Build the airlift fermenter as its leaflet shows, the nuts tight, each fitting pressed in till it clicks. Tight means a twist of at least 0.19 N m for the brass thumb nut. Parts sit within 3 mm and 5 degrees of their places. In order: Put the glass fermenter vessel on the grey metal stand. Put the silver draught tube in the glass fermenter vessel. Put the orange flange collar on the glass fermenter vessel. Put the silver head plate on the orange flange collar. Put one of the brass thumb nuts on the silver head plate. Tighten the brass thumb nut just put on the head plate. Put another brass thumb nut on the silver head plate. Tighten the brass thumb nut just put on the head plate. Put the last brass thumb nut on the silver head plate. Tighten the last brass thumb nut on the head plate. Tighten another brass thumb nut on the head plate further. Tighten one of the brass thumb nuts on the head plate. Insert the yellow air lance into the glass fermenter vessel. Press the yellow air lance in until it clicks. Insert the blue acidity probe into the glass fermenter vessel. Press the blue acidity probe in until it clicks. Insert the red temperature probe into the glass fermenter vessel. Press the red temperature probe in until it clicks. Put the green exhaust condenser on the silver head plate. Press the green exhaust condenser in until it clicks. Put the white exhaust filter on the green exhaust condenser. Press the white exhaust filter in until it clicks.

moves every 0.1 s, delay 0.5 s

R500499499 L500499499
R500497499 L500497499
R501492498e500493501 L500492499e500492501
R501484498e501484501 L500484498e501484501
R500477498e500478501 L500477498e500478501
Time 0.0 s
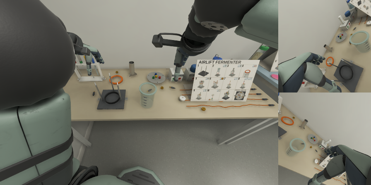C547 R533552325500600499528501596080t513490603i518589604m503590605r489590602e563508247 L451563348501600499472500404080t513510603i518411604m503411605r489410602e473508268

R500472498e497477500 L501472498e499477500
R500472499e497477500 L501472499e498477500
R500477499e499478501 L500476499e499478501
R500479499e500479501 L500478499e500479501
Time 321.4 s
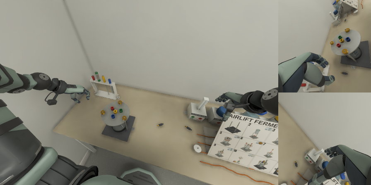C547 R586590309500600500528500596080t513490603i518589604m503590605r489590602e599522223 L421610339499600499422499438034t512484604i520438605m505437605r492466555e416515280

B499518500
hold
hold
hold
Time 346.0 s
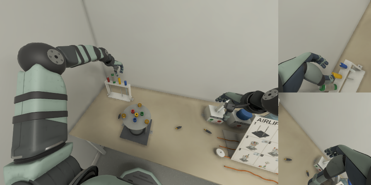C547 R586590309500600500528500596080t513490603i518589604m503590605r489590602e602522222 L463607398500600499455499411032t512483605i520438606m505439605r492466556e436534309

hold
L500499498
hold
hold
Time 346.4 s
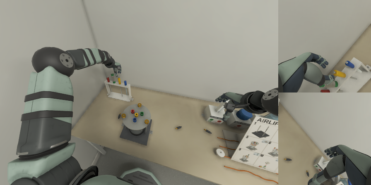C547 R586590308500600500528500596080t513490603i518589604m503590605r489590602e602522222 L460613402500600500471500404032t512483605i520438606m505439605r492466556e439538312

L499508497
L499516496
L499522496
L500520498
L500518498
L500513499
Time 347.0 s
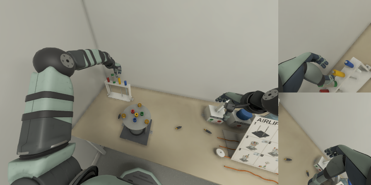C547 R586590308500600500528500596080t513490603i518589604m503590605r489590602e602522222 L460613402500600500471500404032t512483605i520438606m505439605r492466556e439538312

L500507499
hold
hold
L499499498t500497500i500503500m500502500
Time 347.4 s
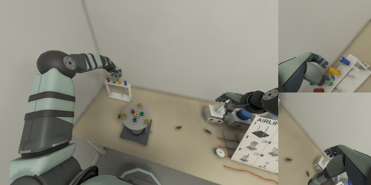C547 R586590308500600500528500596080t513490603i518589604m503590605r489590602e602522222 L460621401500600500471500404032t512483605i520438606m505439605r492466556e439541314

Lt500494500i500507500m500506500
Lt500491500i500509500m500509500
L500499499t500494500m500505500
Lt500495500i500507500m500506500
Lt500498499i500503499m500502499
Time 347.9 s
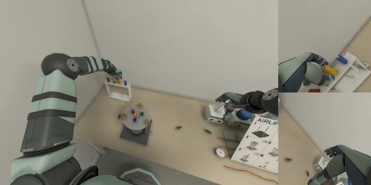C547 R586590308500600500528500596080t513490603i518589604m503590605r489590602e602522222 L460625401500600500471500404032t512483605i520438606m505439605r492466556e439543315

Lt501493498i500504499m500504499r500500499
Lt501488496i499505498m500504498r500500497
Lt501488496m500505498
Li499507498
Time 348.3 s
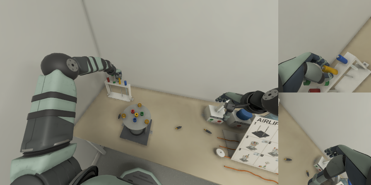C547 R586590308500600500528500596080t513490603i518589604m503590605r489590602e602522222 L460625401500600500471500404016t513475605i520447606m505446606r492466556e439543315

Lr500500498
Lt501492498i499506498m500504498r500500498
Lr500500498
L500496499r500500498
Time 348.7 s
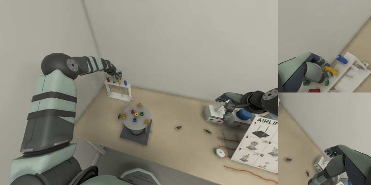C547 R586590308500600500528500596080t513490603i518589604m503590605r489590602e602522222 L460625401500600500471500404012t513473604i520448606m505449605r492466554e439543315

L500484499i499505499m500503499r500500498
L499469499
L499454498r500499498
L500444498
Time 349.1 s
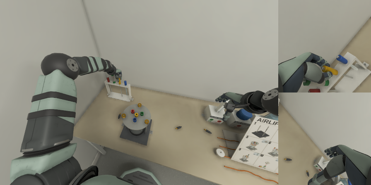C547 R586590308500600500528500596080t513490603i518589604m503590605r489590602e602522222 L460625401500600500471500404011t513473604i520449606m505449605r492466551e439543315

L501440498t501490497i499506498m499504498
L500441498t501489497m499505498r500499499
L500442499t501487496i499507497
L500444498m500505498
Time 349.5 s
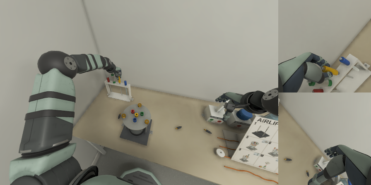C547 R586590308500600500528500596080t513490603i518589604m503590605r489590602e602522222 L460619401500600500471500404012t513473604i520449606m506449605r492466549e439540313

L503458492
L506473484t502488496r500499500
L510485475e497483483
L514490467
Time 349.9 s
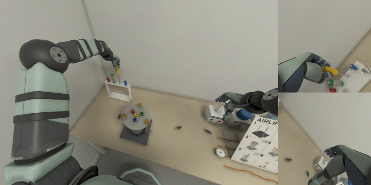C547 R586590308500600500528500596080t513490603i518589604m503590605r489590602e602522222 L460596401500600500471500404011t512473604i520449606m505449605r492465548e440531308

L518492458
L521492451
L523492448
L524492447
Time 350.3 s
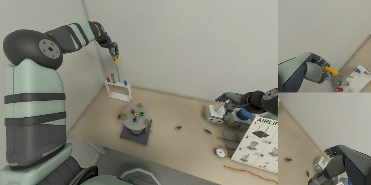C547 R586590308500600500528500596080t513490603i518589604m503590605r489590602e602522222 L462578398500600500471500404011t512473604i520449605m505449605r492464547e441525302

L523493447
L523493447e496486468
L524495448499500500500e481496482
L524495448e470505496
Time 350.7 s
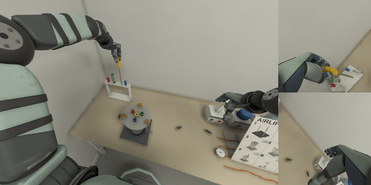C547 R586589308500600500528500596080t513490603i518589604m503590605r489590602e602522222 L470574379500600500471500404011t512473604i520449605m505449605r492463547e439512286

L522496449e473508502
L520496451e484505501
L518498457e493502500
L516500464e499500500
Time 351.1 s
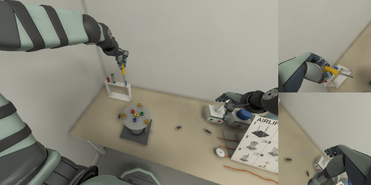C547 R586590309500600500528500596080t513490603i518589604m503590605r489590602e602522223 L479572361500600500471500404011t512472604i520449605m505449605r492463547e437506275

L512502473e501501503
L508504482e500503508
L503509491e499506514
L501514496e498508517
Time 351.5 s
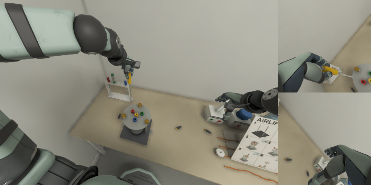C547 R586590309500600500528500596080t513490603i518589604m503590605r489590602e602522223 L489570337500600500471500404011t512472604i520449605m505449605r492463547e427508273

L499510498e499506512
L499504499
hold
hold
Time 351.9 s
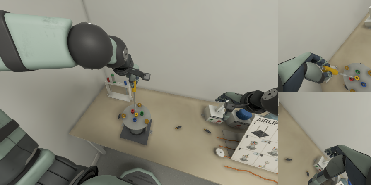C547 R586590309500600500528500596080t513490603i518589604m503590605r489590602e602522223 L494571328500600500471500404011t512472604i520449605m505449605r492463547e426510276

hold
hold
hold
L500501499
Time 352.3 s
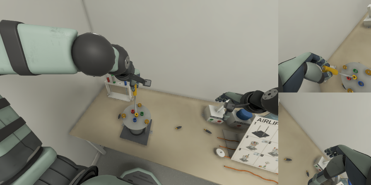C547 R586590309500600500528500596080t513490603i518589604m503590605r489590602e602522223 L494575327500600500471499404011t512472604i520449605m505449605r492463547e426511278

L500503498e501503507
L501504498e500505510
L500504499e500505511
L500504499e501504509
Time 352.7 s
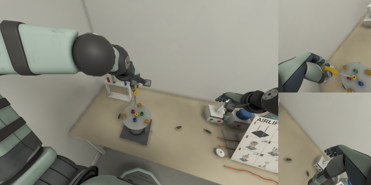C547 R586590309500600500528500596080t513490603i518589604m503590605r489590602e602522223 L494575327500600500471500404011t512472604i520449605m505449605r492463547e426511278

L500504499e501504509
L500504498e501505509
L500504498e500505509
L499505499
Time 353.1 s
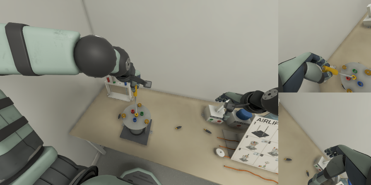C547 R586590309500600500528500596080t513490603i518589604m503590605r489590602e602522223 L494576327500600500471499404011t512472604i520449605m505449605r492463547e426512281

L499505499
hold
hold
hold
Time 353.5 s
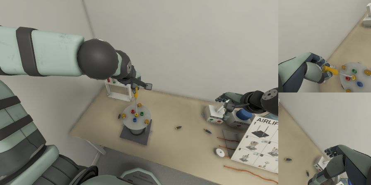C547 R586590309500600500528500596080t513490603i518589604m503590605r489590602e602522223 L495578327500600500471499404011t512472604i520449605m505449605r492463547e426514285

L499512499
L499527499
L499540499
L499545500
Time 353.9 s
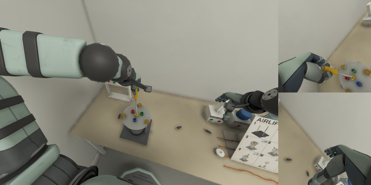C547 R586590309500600500528500596080t513490603i518589604m503590605r489590602e602522223 L495580327500600500471499404011t512472604i520449605m505449605r492463547e426515286

L499547499
L499546499e516516525
L499543498e517518525
L499538499e516517522
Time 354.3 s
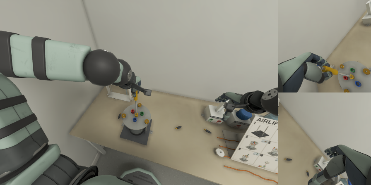C547 R586590309500600500528500596080t513490603i518589604m503590605r489590602e602522223 L495585327500600500471500404011t512473604i520449605m505449605r492463547e426516288

L499529499e513514516
L499519499t502491498i499506498m500504499e509510511
L499508498t501497499i500502499m500501499e505506505
L499502498t500501500i500499500m500499500
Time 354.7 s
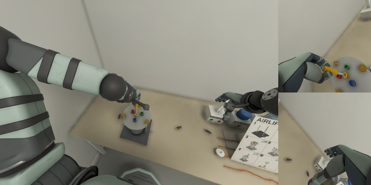C547 R586590309500600500528500596080t513490603i518589604m503590605r489590602e602522223 L495607327500600499471499404011t512473604i520449605m505449605r492463547e433523299

hold
Li500499500m500499500
Lt500501500i500499500m500499500
Lt500503500i500497500m500497500
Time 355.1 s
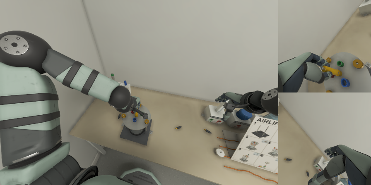C547 R586590309500600500528500596080t513490603i518589604m503590605r489590602e602522223 L495617327500600499471499404011t513473604i520449605m505449605r492463547e437526303

Lt500507500i500493500m500493500r500501502
Lr500501504
Lr500501504
Lr500501505
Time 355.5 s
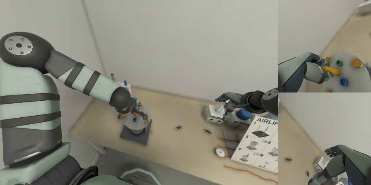C547 R586590309500600500528500596080t513490603i518589604m503590605r489590602e602522223 L495618327500600500471500404014t513474604i520447605m505448605r492463547e437527304

Li499500500r500501504
Lr500501503
Lr500501502
hold
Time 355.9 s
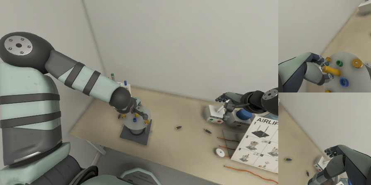C547 R586590309500600500528500596080t513490603i518589604m503590605r489590602e602522223 L495618327500600500471499404026t513480604i521441605m505442605r492464549e437527304

hold
L500489499
L500479500
L501476506
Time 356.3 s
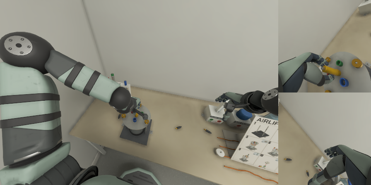C547 R586590309500600500528500596080t513490603i518589604m503590605r489590602e602522223 L495618327500600500471499404028t512481604i520440605m505440605r492466555e437527304

L503481511
L504490514
L503497512
L501501507
hold
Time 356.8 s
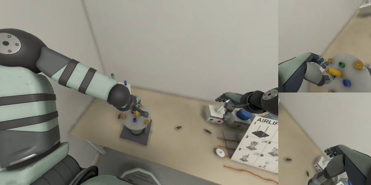C547 R586590309500600500528500596080t513490603i518589604m503590605r489590602e602522223 L495613327500600500471500404028t512481604i520440605m505440605r492466555e436525302

L499502498
L499503497
L499505498
L499507498
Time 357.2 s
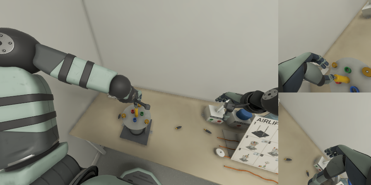C547 R586590309500600500528500596080t513490603i518589604m503590605r489590602e602522223 L497609332500600499471499404028t512481604i520440605m505440605r492466555e434524301

L499509498
L498510499
Lt500503501
hold
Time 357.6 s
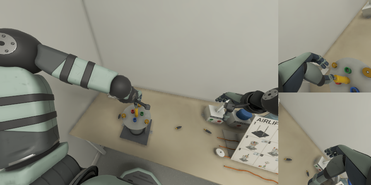C547 R586590309500600500528500596080t513490603i518589604m503590605r489590602e602522223 L497610333500600500471500404028t513481604i520440605m505440605r492466555e435525301

L498509499
Lt503504502
L498507499
L498496499
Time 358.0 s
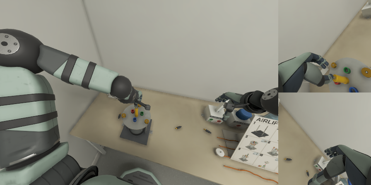C547 R586590309500600500528500596080t513490603i518589604m503590605r489590602e602522224 L497610333500600500471500404027t511480603i520440605m505440605r492466555e435525302

L497484501t504506502i500498500m500498500
L493476513502498500500t502504500
L488477527501496500500t499500499e485503498
L484489539500495500500t498498499
L482501547500495500500
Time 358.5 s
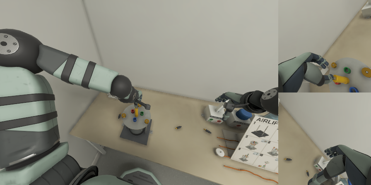C547 R586590309500600500528500596080t513490603i518589604m503590605r489590602e602522224 L497610333500600499471499404027t511480604i520440605m505440605r492466555e435525302

L480508551501495500500
L481508550501495500500
L481507549501494500500
L481507548501494500500
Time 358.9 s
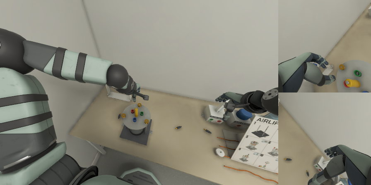C547 R586589309500600500528500596080t513490603i518589604m503590605r489590602e602522223 L494602340499600500475499403033t514484605i520438605m505438605r492466555e430523299

L481507548501494500500
L481507549500494499500
L482507549500494499500
L482508548501495500500
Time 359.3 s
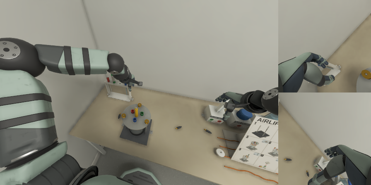C547 R586589309500600500528500596080t513490603i518589604m503590605r489590602e602522222 L485605364499600499483499401032t512483605i520438605m505438605r492466555e429531304

L484513541501496500500
L488518531501496500500
L493520516
L498516505
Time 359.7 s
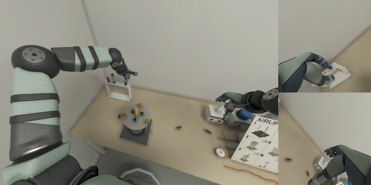C547 R586589309500600500528500596080t513490603i518589604m503590605r489590602e602522222 L478608382500600499491499400032t512483605i520438605m505438605r492466555e432535309

L499509499
hold
hold
hold
